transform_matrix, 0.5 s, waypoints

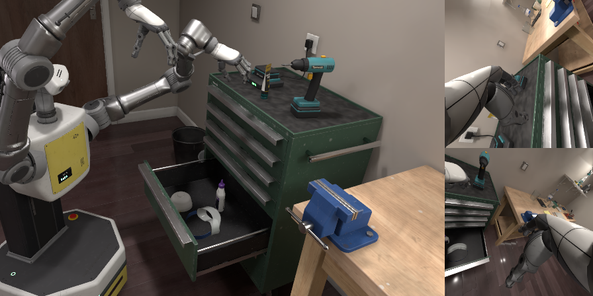R 488 1 856, 0 0 -100, 100 0 0, 104, tips 9 -10 133, 25 112 135, 7 113 135, -11 113 131. L 665 336 714, 29 39 -88, -95 19 -23, 50, tips 13 -18 134, 25 -84 136, 7 -84 135, -11 -84 131. Camera 972 -961 1163, -22 84 -49, 95 29 8
right matrix: 0.001 1.000 -0.003 0.488 1.000 -0.001 -0.001 0.001 -0.001 -0.003 -1.000 0.856; gripper: 0.104; thumb: 0.009 -0.010 0.133; index: 0.025 0.112 0.135; middle: 0.007 0.113 0.135; ring: -0.011 0.113 0.131
left matrix: -0.079 -0.954 0.289 0.665 -0.901 0.192 0.388 0.336 -0.426 -0.230 -0.875 0.714; gripper: 0.050; thumb: 0.013 -0.018 0.134; index: 0.025 -0.084 0.136; middle: 0.007 -0.084 0.135; ring: -0.011 -0.084 0.131

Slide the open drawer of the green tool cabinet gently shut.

right matrix: 0.001 1.000 -0.001 0.488 1.000 -0.001 0.000 0.001 0.000 -0.001 -1.000 0.856
left matrix: 0.084 -0.967 0.241 0.633 -0.926 0.014 0.378 0.219 -0.369 -0.255 -0.894 0.555; thumb: 0.014 -0.018 0.134
